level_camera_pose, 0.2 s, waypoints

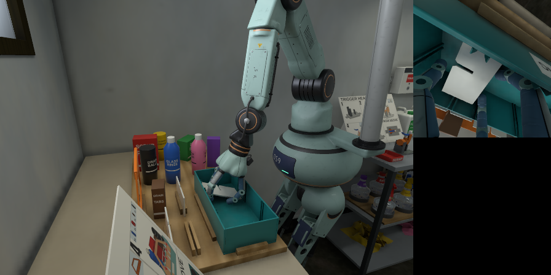R 37 405 611, -35 94 -4, 25 5 -97, 83, tips 0 -77 146, 31 18 146, -31 18 147. Base. Camera 455, 0 33 94, 100 0 0
R509601403465594496525505403083t500500500i500500500m500500500 B500500500

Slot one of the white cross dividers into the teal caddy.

R509601403465594496525505403074t500509501i495497501m505497501
